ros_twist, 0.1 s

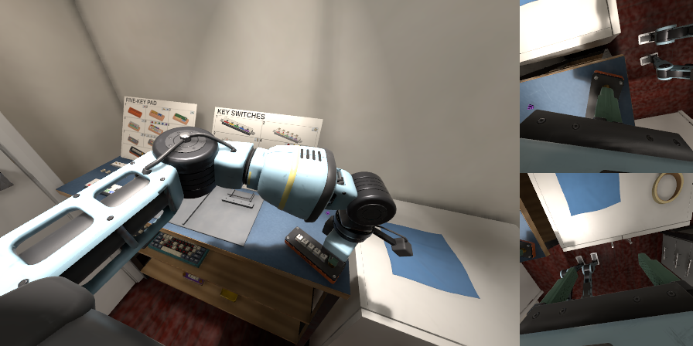R 414 -377 200, 0 0 -100, 0 -100 0, 110. L 455 -77 48, 0 0 -100, -88 47 0, 0. Base. Camera 195 28 469, 76 25 -60, 32 -95 0

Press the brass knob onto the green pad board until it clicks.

right_twist: {linear: {x: 0.000, y: 0.000, z: 0.000}, angular: {x: 0.00, y: 0.00, z: 0.00}}
right_gripper: {position: 0.110}
left_twist: {linear: {x: 0.000, y: 0.003, z: 0.010}, angular: {x: 0.00, y: 0.00, z: 0.00}}
left_gripper: {position: 0.000}
cmd_vel: {linear: {x: 0.000, y: 0.000}, angular: {z: 0.00}}
